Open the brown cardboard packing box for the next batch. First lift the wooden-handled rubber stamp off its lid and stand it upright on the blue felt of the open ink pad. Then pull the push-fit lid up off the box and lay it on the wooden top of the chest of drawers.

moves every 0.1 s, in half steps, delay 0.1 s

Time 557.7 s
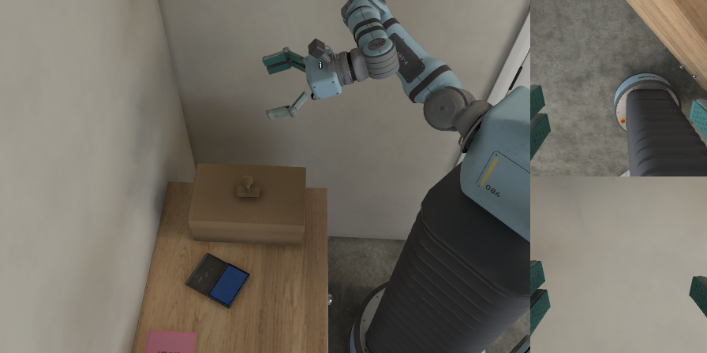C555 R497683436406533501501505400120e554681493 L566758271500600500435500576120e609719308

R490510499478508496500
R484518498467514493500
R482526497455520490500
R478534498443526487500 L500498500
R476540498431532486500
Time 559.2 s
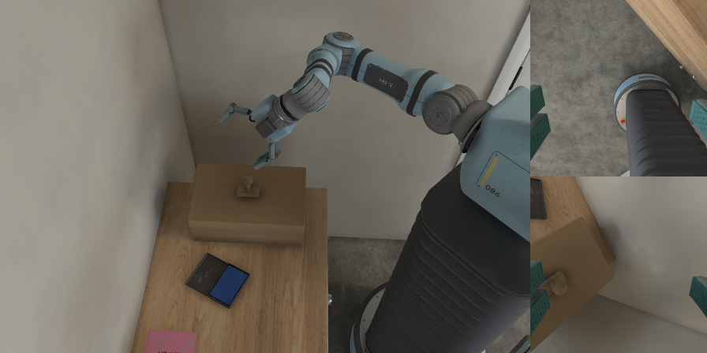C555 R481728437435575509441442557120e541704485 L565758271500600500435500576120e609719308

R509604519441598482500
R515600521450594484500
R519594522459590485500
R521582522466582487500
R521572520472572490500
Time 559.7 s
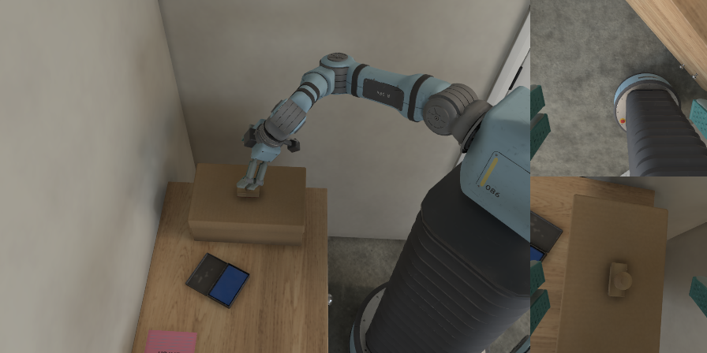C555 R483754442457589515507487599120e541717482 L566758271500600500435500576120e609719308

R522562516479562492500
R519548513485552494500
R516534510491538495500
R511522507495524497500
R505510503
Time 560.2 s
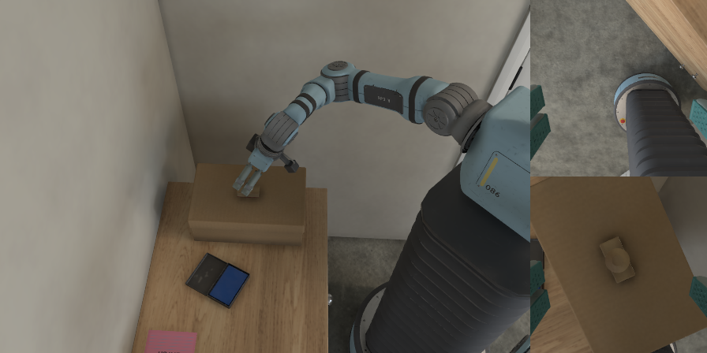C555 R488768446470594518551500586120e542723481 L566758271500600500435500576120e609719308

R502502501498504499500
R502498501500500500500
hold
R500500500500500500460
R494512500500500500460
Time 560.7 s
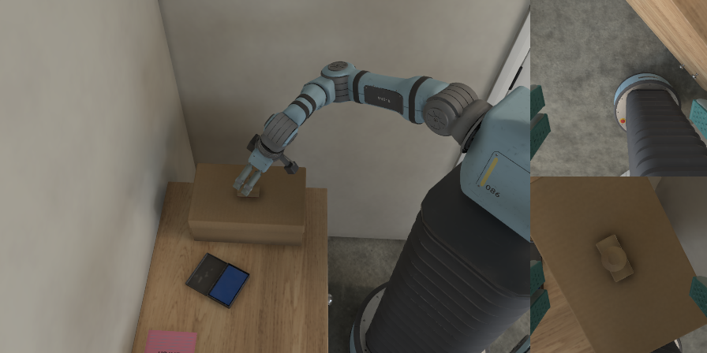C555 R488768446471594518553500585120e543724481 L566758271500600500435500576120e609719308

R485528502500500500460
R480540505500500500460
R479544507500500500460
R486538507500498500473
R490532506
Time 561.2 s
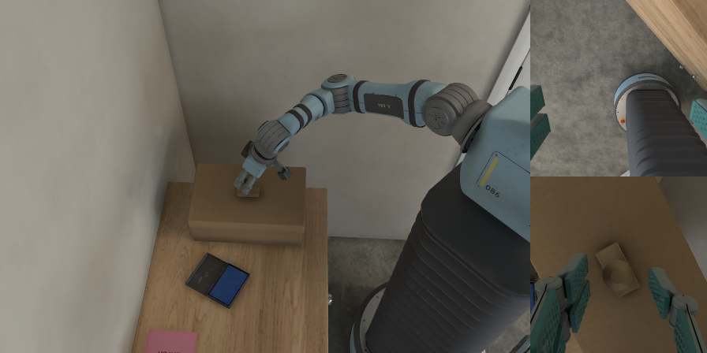C555 R484777448472594518554500584052e543731478 L565758271500600500435500576120e609719308

R495520505501500502500
hold
R500500500
R500500500500500500460
R500500500500500500460
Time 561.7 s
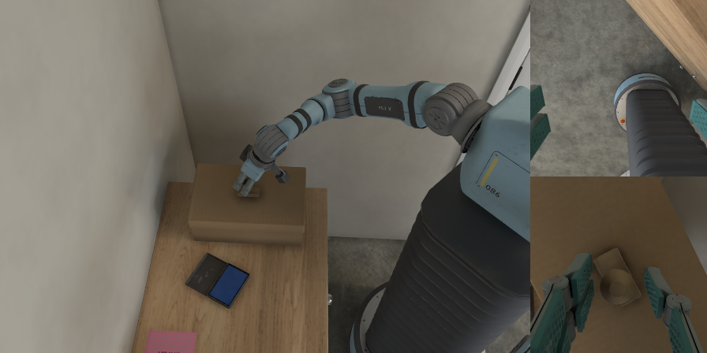C555 R483780448471594519554500584048e544734477 L566758271500600500435500576120e609719308

R500500500500500500460
hold
hold
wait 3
R500474494500496500500
R496452484500492500500
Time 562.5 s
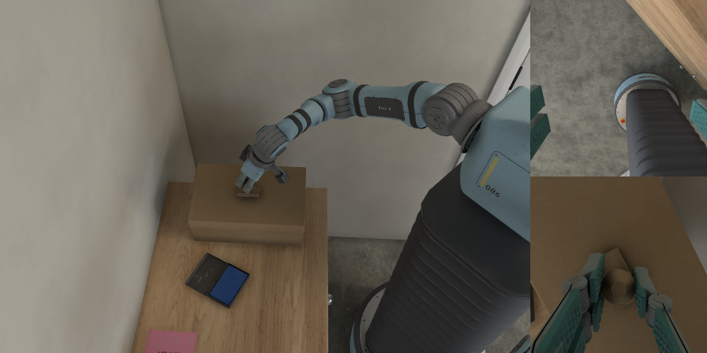C555 R483780448471594519554500584025e544734477 L566758271500600500435500576120e609719308

R492454462500482500500
R487474442500470500500
R483490431499464502500
R480500428499462502500
R482506429499464502500
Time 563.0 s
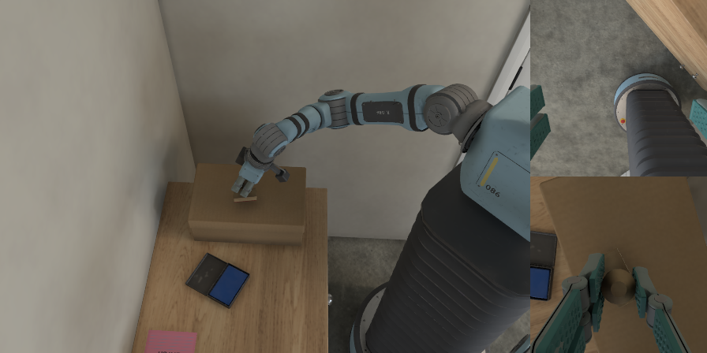C555 R480772438469594513537499593025e541737469 L566758271500600500435500576120e609719308

R482506429499464502500
R484504429500462500500
R483504431498462499500
R484508429498462501500
R483512431499464502500
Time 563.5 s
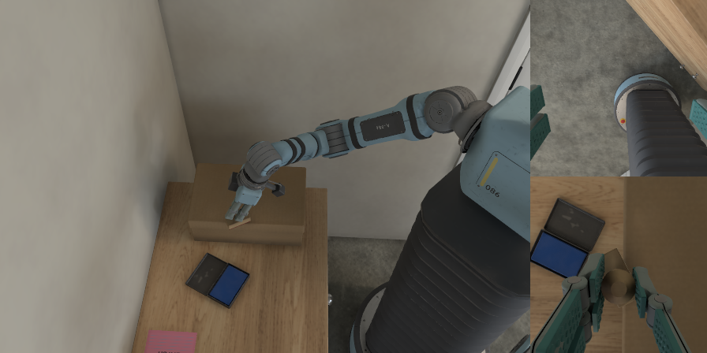C555 R476774420467594502504499600025e538745452 L566758271500600500435500576120e609719308

R483518433499464502500
R484528436499464502500
R486544438498464501500
R488558439498464501500
R488572445499464502500
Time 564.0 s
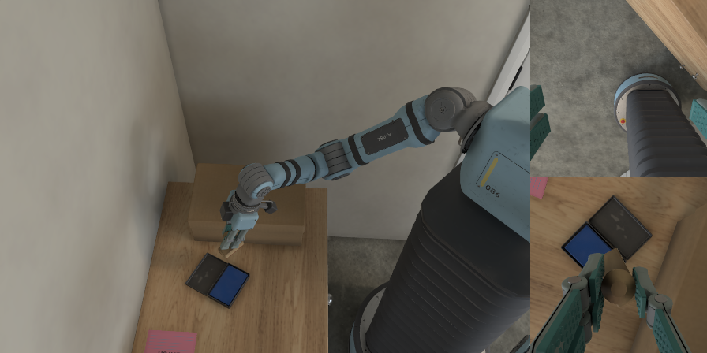C555 R471780403468594491472500596025e538747437 L566758271500600500435500576120e609719308

R490578454499468504500
R493570465497476503500
R496550476498482501500
R499528489
hold
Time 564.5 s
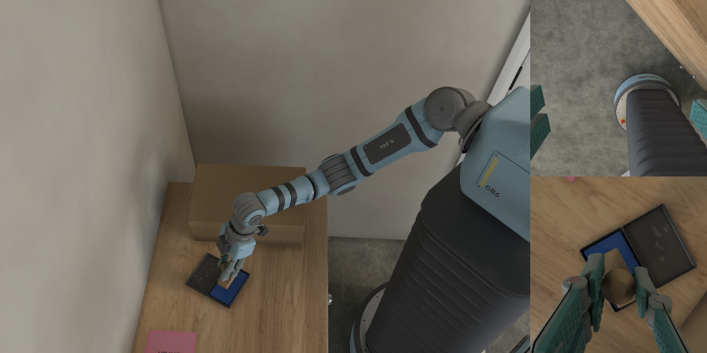C555 R469798392471594483449500586025e539748428 L565758271500600500435500576120e609719308

hold
hold
hold
hold
R498516499
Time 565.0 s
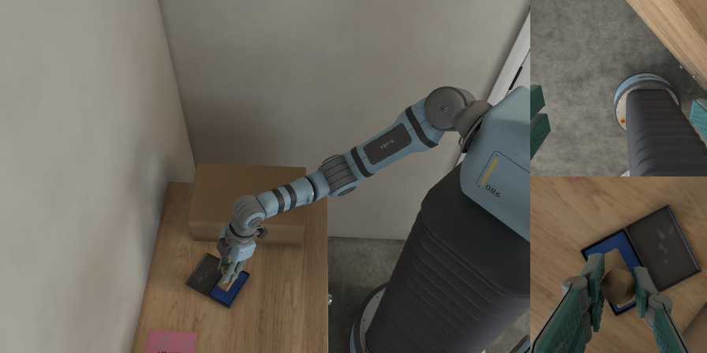C555 R469799391471594482448500585025e539748428 L566758271500600500435500576120e609719308

R498530499
R498532499
R499522502
R500516500
R502512501
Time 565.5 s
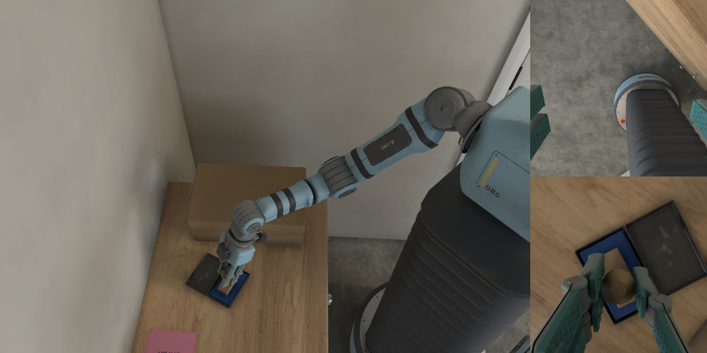C555 R468805391471594482448500585025e540748427 L565758271500600500435500576120e609719308

R502506501
R502502501
hold
R500500500
hold
R500500500500500500521
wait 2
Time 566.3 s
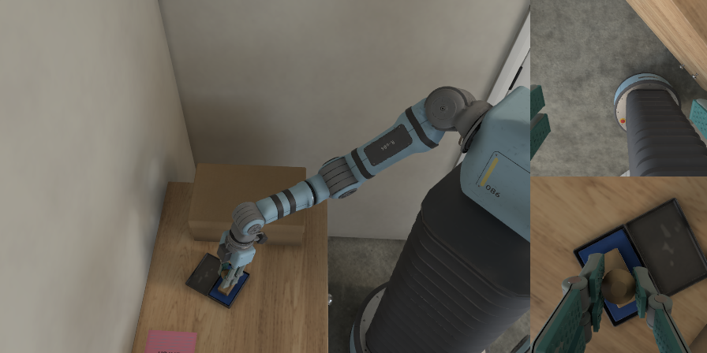C555 R468807391471594482448500585026e540748426 L566758271500600500435500576120e609719308

hold
R502496501500500500503
R504482501
R507464504500500500503
R511448507
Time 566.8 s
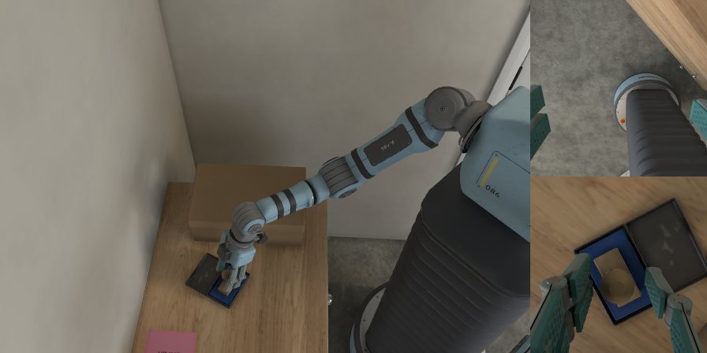C555 R468805391471594482448500585050e540749427 L566758271500600500435500576120e609719308

R512444509
R511450507
R509464505
R503480503
R499492502500500500503
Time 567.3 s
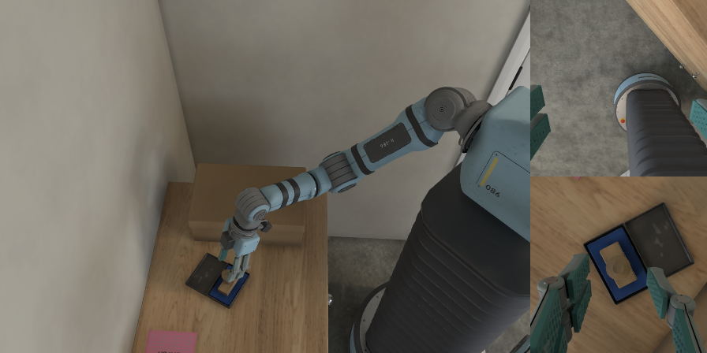C555 R471793393471594482448500585053e540750431 L566758271500600500435500576120e609719308

hold
R500500500
hold
hold
R517486482498500506485
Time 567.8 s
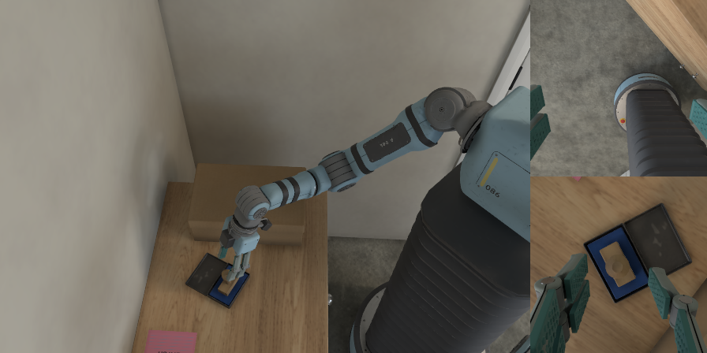C555 R471792393471594482448500585056e540749432 L566758271500600500435500576120e609719308

R530476465496500514474
R536472458493500517500
R533476463494500515500
R521486477
hold
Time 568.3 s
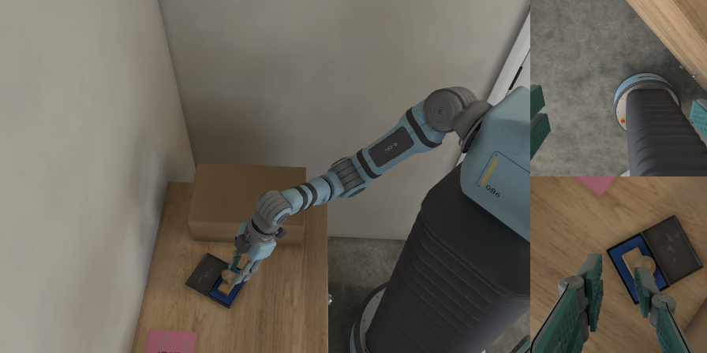C555 R477787386461590479448497586030e546755431 L566758271500600500435500576120e609719308

hold
hold
hold
R503504497496502499500
R512516485488506499500
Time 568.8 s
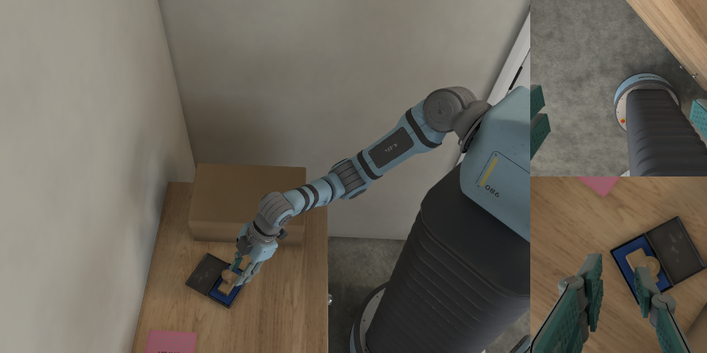C555 R478787385460589479448498586030e547756430 L565758271500600500435500576120e609719308

R525534468474512497500
R542550453460520493500
R559562443443528487500
R579566438430538477500
R594562443418548467500
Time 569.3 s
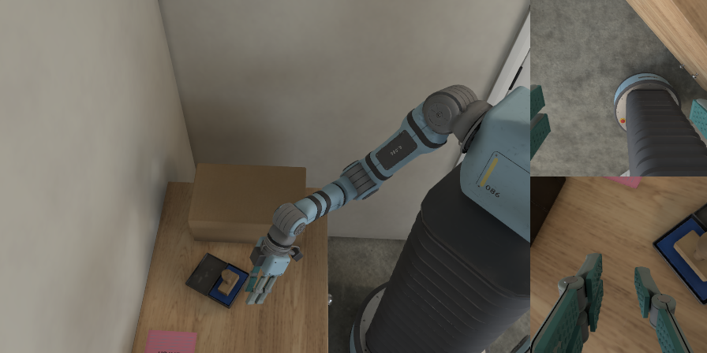C555 R488798374461581457465530589030e555762434 L565758271500600500435500576120e609719308

R605552458408558456500
R612538478399570444500
R609522511394580434500
R595510546391586427500
R580502586393592428500
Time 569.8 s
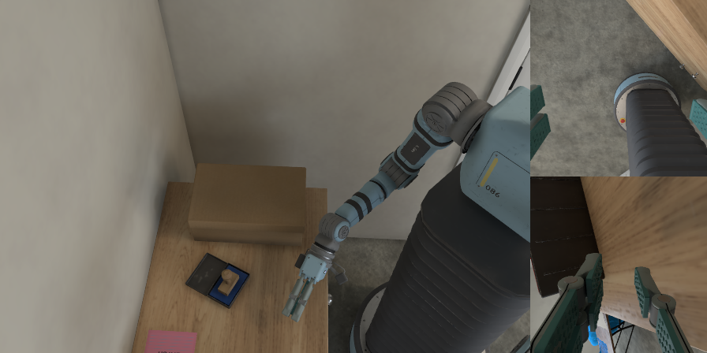C555 R512808367455552427528585544030e583772448 L566758271500600501435500576120e609719308

R567500626393600428500
R558500654401600438500
R554500676411600447500
R556498683422596460500
R557498679435590472500
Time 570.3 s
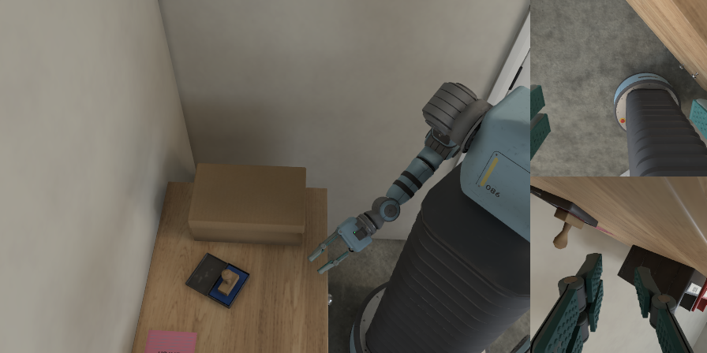C555 R529809400420528447559542431030e615764465 L566758271500600500435500576120e609719308

R558496661449580482500
R553494634463566490500
R541494600476548498500
R525496561485530500500
R512498526
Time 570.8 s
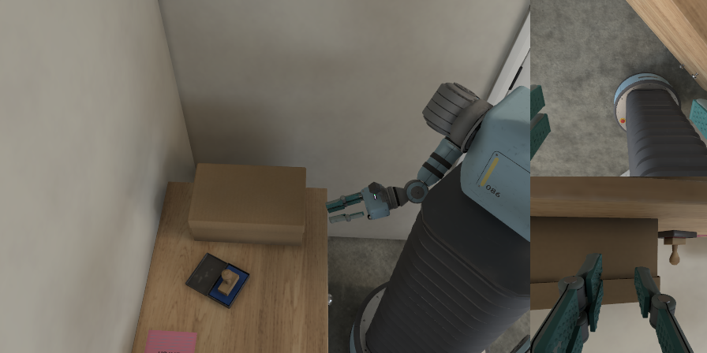C555 R543808438405529491509498400030e632751473 L566758271500600500435500576120e609719308

hold
hold
hold
R476504504503510505500
R452508510506516510500
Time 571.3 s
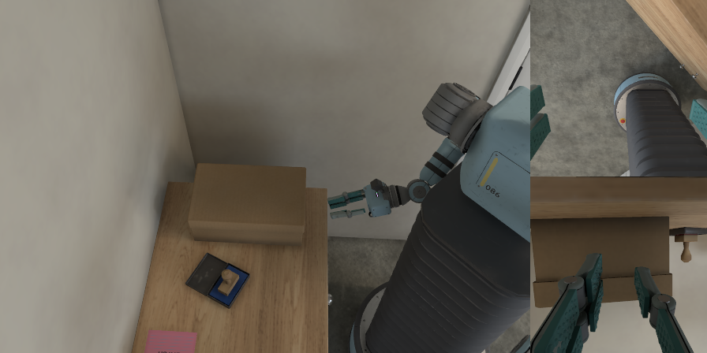C555 R544808441404528496503496400030e633750473 L566758271500600500435500576120e609719308

R436512514507520514500
R434512513507522514500
R444508510504516509500
R455504506503510505500
R457500505
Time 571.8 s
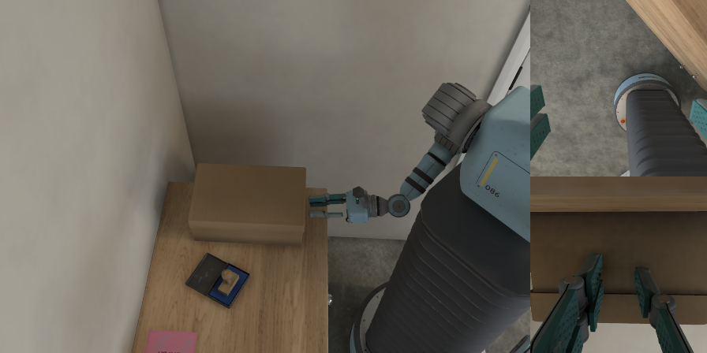C555 R529810444402518512488499401030e621761467 L565758271500600500435500576120e609719308

R451500505
R434500505
R418500505
R414500506
R420500505501502498500
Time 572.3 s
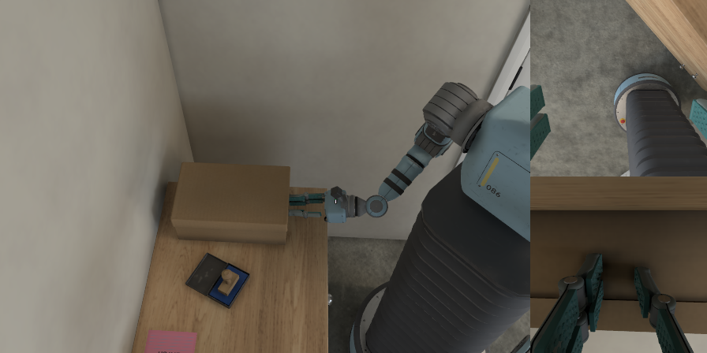C555 R513810445402516513487500401030e609764468 L566758271500600500435500576120e609719308

R439500504501504498500
R456500503501506498500
R468500502501508498500
R475500500498510499500
R486500498
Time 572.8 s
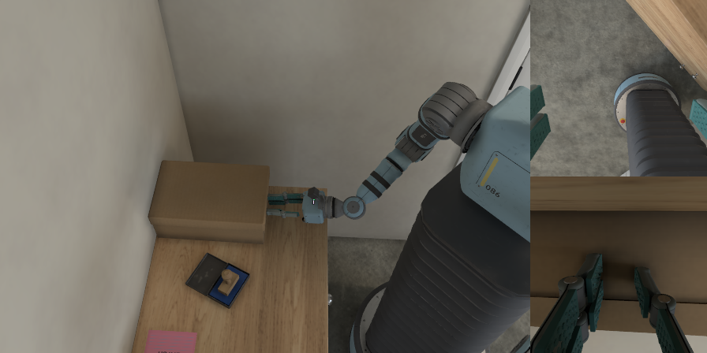C555 R499810446403517518482500402030e596767466 L566758271500600500435500576120e609719308

hold
hold
R493498502517500498500
R491496502534500497500
R493496502542500497500
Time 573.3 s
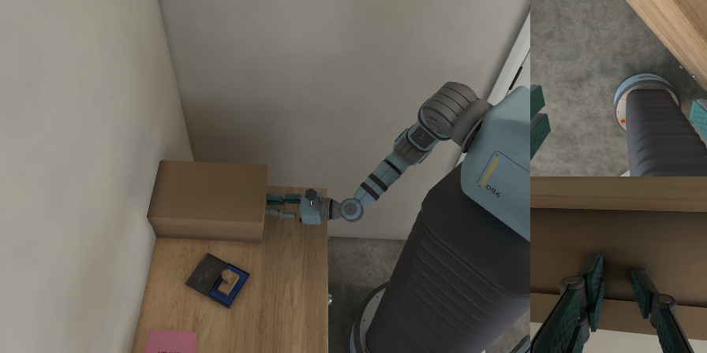C555 R498810447404516520480507402029e595767464 L566758271500600500435500576120e609719308

R494496500540500496500
R494496500540502496500
R494496500538502498500
R494496500527500499500
hold
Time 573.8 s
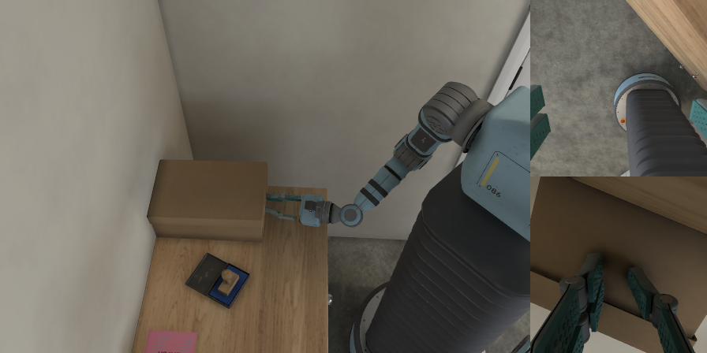C555 R498809447404511526480540410028e594769461 L566758271500600500435500576120e609719308

hold
hold
R505504497507498498500
R516508496514496495500
R521504498522492494500
R521498499529490493505
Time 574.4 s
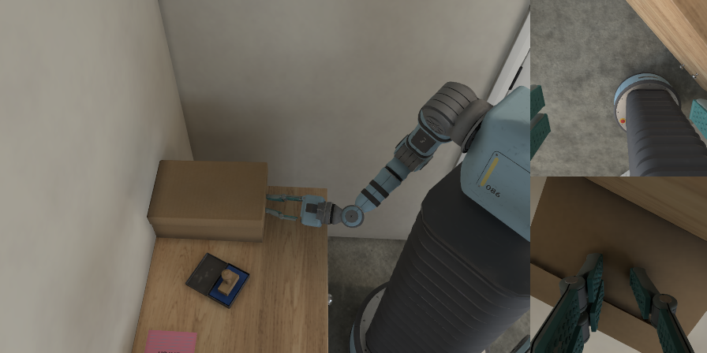C555 R500810446404511525482546413029e595769460 L566758271500600500435500576120e609719308

R515490500533490494500
R508486500535490493509
R502484501535490493500
R499484502535490493504
R500484500535490493500
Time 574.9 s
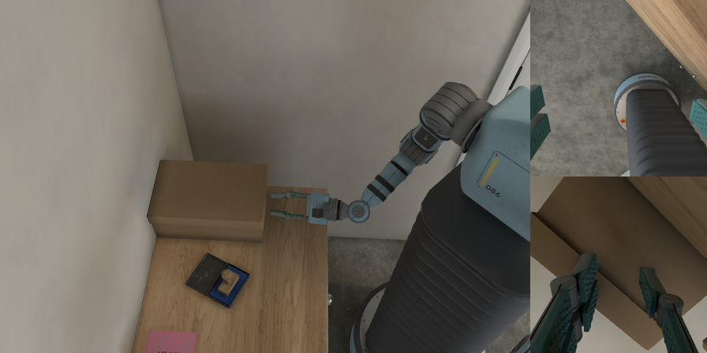C555 R503808446403511521492567427039e599767464 L566758271500600500435500576120e609719308

R500484500535490493504
R502484501535490493500
R502484501535490493503
R502484501535488493500
R499484502533488492504
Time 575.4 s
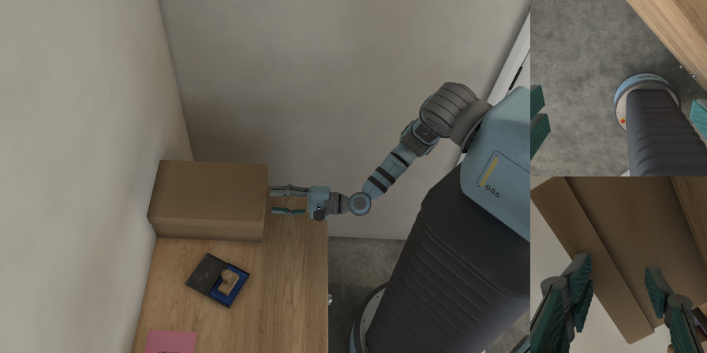C555 R503803446402512515504589454051e599765470 L566758271500600500435500576120e609719308

R499484502535490493500
R500484500535490493503
R502484501535490493500
R502484501531490492500
R502488501524494494500
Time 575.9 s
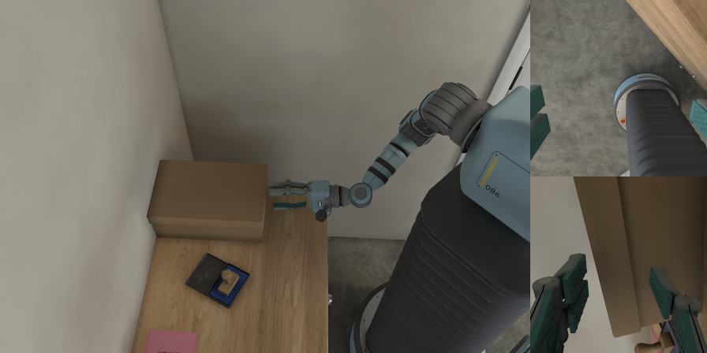C555 R503799446402516509514598484058e599761476 L566758271500600500435500576120e609719308

R500492500519496497500
hold
R500498500504498501503
hold
hold
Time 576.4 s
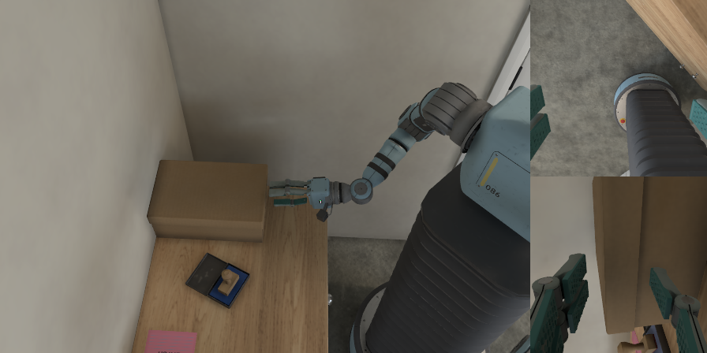C555 R503798446402517508517599499061e598759478 L566758271500600500435500576120e609719308

hold
hold
R486502507498500499497
R472504513500500500493
R468504510
R476502504
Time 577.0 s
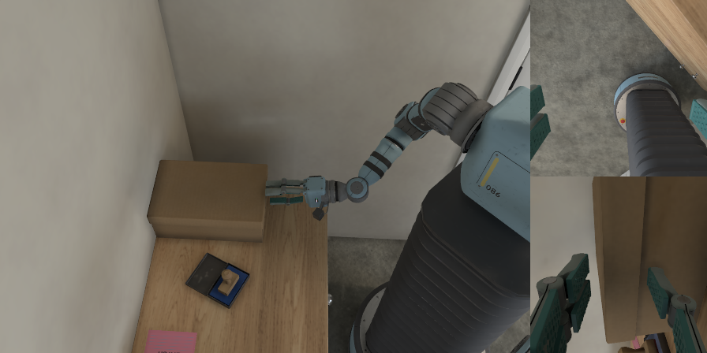C555 R500798448402517508517599499054e596759479 L566758271500600500435500576120e609719308

R489502501
hold
hold
R502500501500500500468
hold
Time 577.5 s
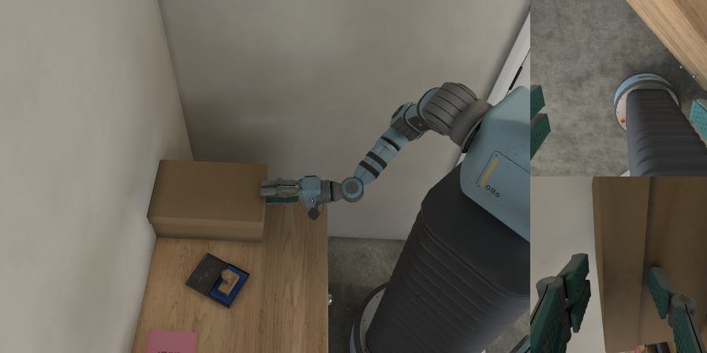C555 R497798448402517508517599499054e593759479 L566758271500600500435500576120e609719308

R500500500
hold
hold
hold
R519496497
R543492495
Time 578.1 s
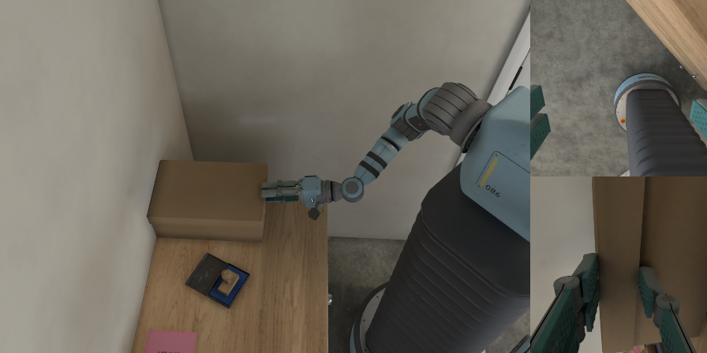C555 R498799448402517508517599499035e594759479 L566758271500600500435500576120e609719308

R569494492
R584496490
R592496488
R592494488
R571486492
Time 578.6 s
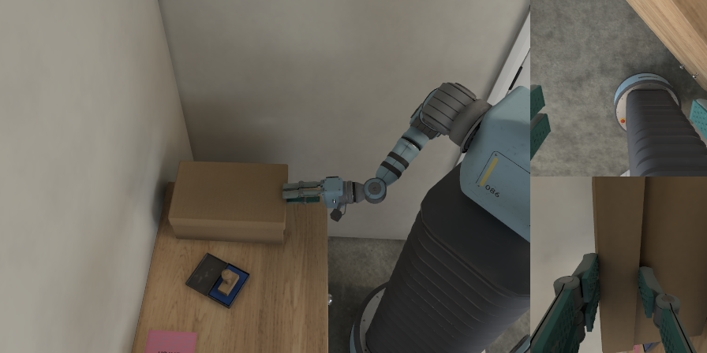C555 R512798446402518508518598499035e609758478 L565758271500600500435500576120e609719308

R547478496500500500500
R519482497
hold
hold
R500500500499500502500
